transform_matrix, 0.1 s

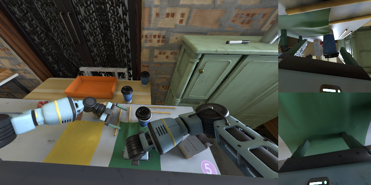R 267 24 13, 0 0 -100, -1 -100 0, 110. L 455 129 98, -7 -85 -52, 93 -24 27, 110. Base. Head 3 45. Camera 161 4 629, 71 4 -71, 5 -100 0
right matrix: 1.000 -0.010 0.004 0.267 -0.010 -1.000 0.000 0.024 0.004 0.000 -1.000 0.013; gripper: 0.110
left matrix: 0.352 0.933 -0.071 0.455 0.465 -0.240 -0.852 0.129 -0.813 0.267 -0.518 0.098; gripper: 0.110
base: 0.000 0.000 0.000
head: 0.054 0.786

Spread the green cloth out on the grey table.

right matrix: 1.000 -0.011 0.000 0.266 -0.011 -1.000 -0.005 0.024 0.000 0.005 -1.000 0.009
left matrix: 0.244 0.968 -0.054 0.456 0.415 -0.154 -0.897 0.118 -0.877 0.196 -0.439 0.094
